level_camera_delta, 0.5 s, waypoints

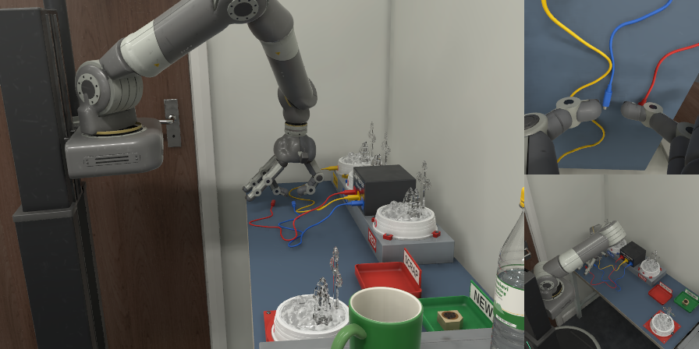R 65 465 1378, -7 99 8, -99 -5 -15, 23, tips 0 -25 157, 30 122 159, 0 22 160, -30 123 158. Camera 1303, -1 28 96, 100 4 0

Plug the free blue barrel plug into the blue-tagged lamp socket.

R501535502500504500500t500500500i500503497m500500500r500502498
